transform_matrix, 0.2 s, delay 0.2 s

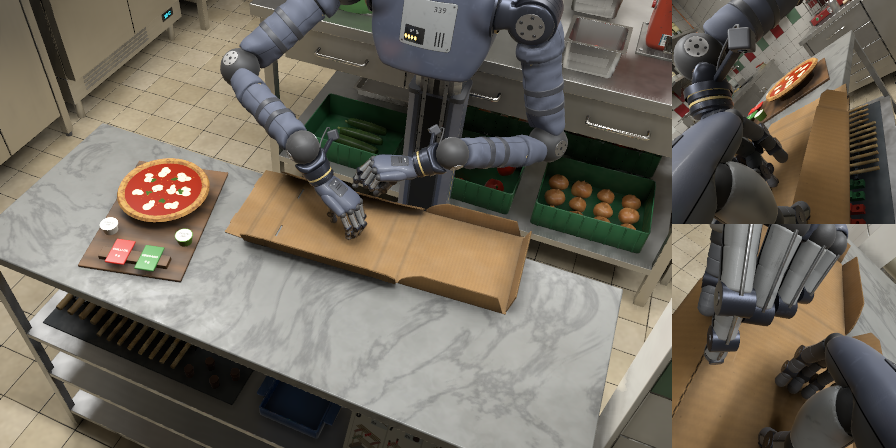R 462 -54 17, 1 -1 -100, 13 99 -1, 42, tips 15 18 125, 21 74 125, 4 75 125, -12 77 122, -27 79 110. L 370 -34 58, 18 -44 -88, -34 81 -47, 26, tips 16 -19 124, 15 -77 125, 6 -44 74, -10 -40 66, -21 -39 59. Base. Camera 1467 342 1149, -64 -26 -72, -39 92 1
right matrix: -0.992 0.125 0.006 0.462 0.125 0.992 -0.012 -0.054 -0.007 -0.011 -1.000 0.017; gripper: 0.042; thumb: 0.015 0.018 0.125; index: 0.021 0.074 0.125; middle: 0.004 0.075 0.125; ring: -0.012 0.077 0.122; little: -0.027 0.079 0.110
left matrix: -0.922 -0.342 0.180 0.370 -0.387 0.812 -0.436 -0.034 0.003 -0.472 -0.881 0.058; gripper: 0.026; thumb: 0.016 -0.019 0.124; index: 0.015 -0.077 0.125; middle: 0.006 -0.044 0.074; ring: -0.010 -0.040 0.066; little: -0.021 -0.039 0.059
base: 0.000 0.000 0.000

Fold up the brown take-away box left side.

right matrix: -0.992 0.125 -0.005 0.462 0.125 0.991 -0.051 -0.057 -0.001 -0.051 -0.999 0.000; gripper: 0.051; thumb: 0.015 0.017 0.125; index: 0.021 0.085 0.127; middle: 0.004 0.082 0.127
left matrix: -0.912 -0.358 0.202 0.377 -0.411 0.802 -0.434 -0.025 -0.007 -0.479 -0.878 0.062; gripper: 0.024; thumb: 0.006 -0.021 0.123; ring: -0.010 -0.040 0.067
